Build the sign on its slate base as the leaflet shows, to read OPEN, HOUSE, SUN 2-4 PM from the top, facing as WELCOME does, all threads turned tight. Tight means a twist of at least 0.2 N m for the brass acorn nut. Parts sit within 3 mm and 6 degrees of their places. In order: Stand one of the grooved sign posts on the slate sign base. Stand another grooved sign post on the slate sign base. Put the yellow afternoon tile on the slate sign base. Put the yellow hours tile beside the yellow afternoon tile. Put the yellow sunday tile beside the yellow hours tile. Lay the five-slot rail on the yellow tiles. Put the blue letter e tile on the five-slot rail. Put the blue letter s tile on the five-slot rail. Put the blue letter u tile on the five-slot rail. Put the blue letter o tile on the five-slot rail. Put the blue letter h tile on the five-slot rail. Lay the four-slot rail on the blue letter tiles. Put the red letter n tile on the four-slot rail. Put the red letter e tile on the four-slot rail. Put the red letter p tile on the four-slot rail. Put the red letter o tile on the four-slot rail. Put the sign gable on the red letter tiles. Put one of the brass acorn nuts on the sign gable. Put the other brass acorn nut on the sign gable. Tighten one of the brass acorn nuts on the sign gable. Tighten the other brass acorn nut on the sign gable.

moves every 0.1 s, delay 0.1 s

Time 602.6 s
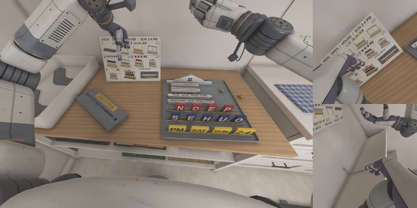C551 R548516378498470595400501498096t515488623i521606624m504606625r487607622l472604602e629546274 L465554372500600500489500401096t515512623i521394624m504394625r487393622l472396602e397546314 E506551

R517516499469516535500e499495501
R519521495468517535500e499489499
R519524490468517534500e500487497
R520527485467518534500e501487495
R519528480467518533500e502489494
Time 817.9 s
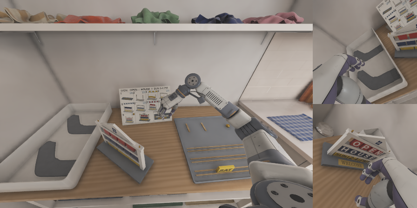C535 R518598362487598514407492464033t515523625i524571625m506571625r490540566l479539559e601584318 L386555283500600500510500401096t515512623i521394624m504394625r487393622l472396602e362555197 E478535

R556526525497529501500
R555527525497531501500
R556528526497532500500
R555528526497532500500
R555527525497532500500
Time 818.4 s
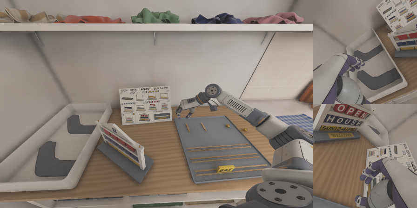C535 R548612375493599513402491520033t515523625i524571625m506571625r490540566l479539559e621576299 L386555283500600500510500401096t515512623i521394624m504394625r487393622l472396602e362555198 E478535

R556528524497533501500
R556527523497533501500
R557527523497533501500
R557526522496533500500
R558526520496533500500
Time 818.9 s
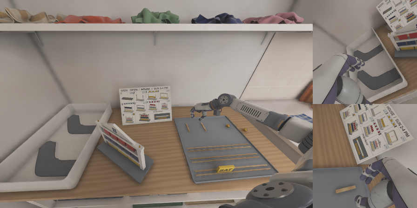C535 R576625386498600509428492569033t515523625i524571625m506571625r490540566l479539559e626567292 L386555283500600500511500401096t515512623i521394624m504394625r487393622l472396602e362555198 E478535

R559525519497532500500
R561524517497531500500
R562522514497530500500
R563520511497527500500
R563519509497524500500
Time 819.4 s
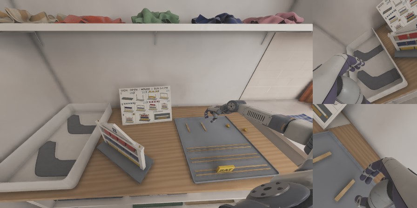C535 R603635394500600504468496595033t515523625i524571625m506571625r490540566l479539559e627567292 L386555283500600500511500401096t515512623i521394624m504394625r487393622l472396602e362555198 E478535

R564520507497521500500
R562519505498518500500e494514507
R560520503499513500500
R554518502499509500500
R540516501
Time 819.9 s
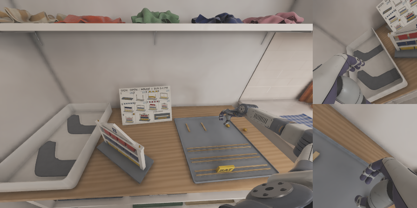C535 R634644396500600500501500600033t515523625i524571625m506571625r490540566l479539559e624574294 L386555283500600500511500401096t515512623i521394624m504394625r487393622l472396602e362555198 E478535

R525511501
R511506500
hold
R500500500
hold
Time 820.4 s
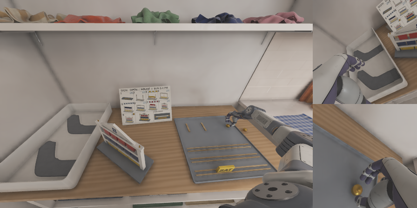C535 R645649396500600500504500600033t515523625i524571625m506571625r490540566l479539559e620580298 L386554283500600500511500401096t515512623i521394624m504394625r487393622l472396602e362555198 E478535

hold
R499507501500501500500
R499513500t500506500i500495500m500495500
R499517500
R500515500t500506500i500495500m500495500
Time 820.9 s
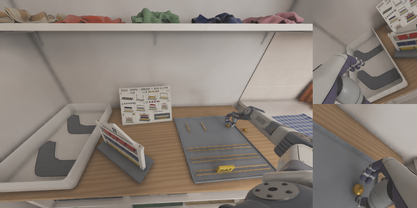C535 R645652396500600500505500600028t515525625i524568625m506568625r490540566l479539559e619583299 L386554283500600500511500401096t515512623i521394624m504394625r487393622l472396602e362555198 E478535

R500511501t500505500i500495500m500495500
Rt500500499i500495500m501500500
Ri500495500m500501500
Rt500506498i500499499m500498499
Rt501512498i499499499m499495499r500500498l500500498
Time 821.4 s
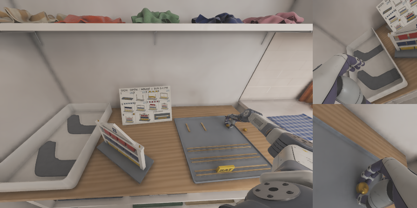C535 R645656397500600500505500600022t515527624i524563626m507566625r490540566l479539559e617585300 L386554283500600500511500401096t515512623i521394624m504394625r487393622l472396602e362555198 E478535

Rt501510498m500496499r500500497l501500497
Ri499497499r500500497
Rt501508498m500495498r500500497l501501497
Ri500496499r500500497
Rr500500497l500500498
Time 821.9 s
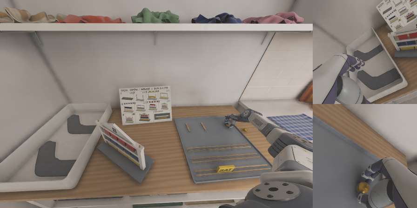C535 R645656397500600500505500600019t515530624i524564625m506565625r490540562l479540556e617585300 L386554283500600500511500401096t515512623i521394624m504394625r487393622l472396602e362555198 E478535

Rt500509498r500500497l500500498
R500496500i499496499l500500498
R499491500m500495498r500501498l500501498
R493487499501498499500t500510498r500501498l500501498
R481488498501495500500m500494498
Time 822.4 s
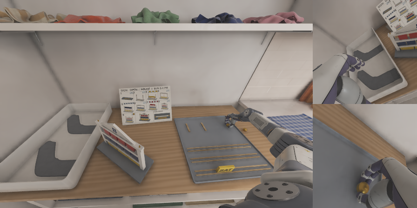C535 R645654397500600500505500600019t515530624i524563625m507565625r490540558l479540553e618584299 L386554283500600500511500401096t515512623i521394624m504394625r487393622l472396602e362555198 E478535

R465488496500491500500r499501499l500501499
R450486495500487500500t501511497i499495499
R439483494500484500500t501512497r499501499
R434483493500482501500r500502499
R432482493500482501500
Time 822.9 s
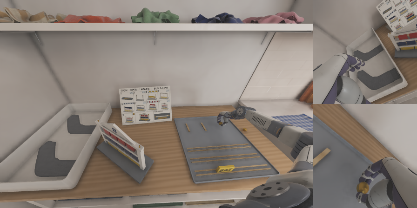C535 R624647395501600501486499599019t515530625i524563625m507565625r490542556l478541551e624576293 L386554283500600500511500401096t515512623i521394624m504394625r487393622l472396602e362555198 E478535

R432483492500482500500m499493497
R434482493500482500500
R433483493499482501500
R433482493499482501500e494507508
R432483492500482501500
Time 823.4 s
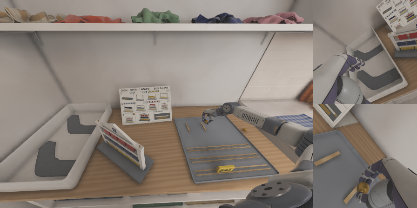C535 R591639391500600500457500590019t515531625i523563625m506565625r490543556l478541551e625572293 L386554283499600500511500401096t515512623i521394624m504394625r487393622l472396602e362555198 E478535

R433483492500482500500
R433484491500482500500
R434483492500482500500
R433483492500482501500
R434483491500483501500
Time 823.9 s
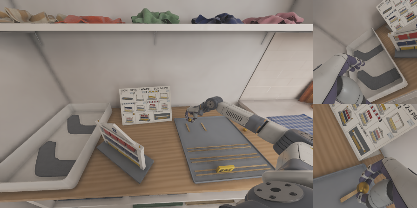C535 R556630387501600501430500571019t515531625i523563625m506565625r490543556l478541551e617582302 L386555283499600500511500401096t515512623i521394624m504394625r487393622l472396602e362555198 E478535

R433482490500483501500
R434483490500483500500
R433483490500482500500
R434483489500483500500t500511497
R433483488500483500500e459506529
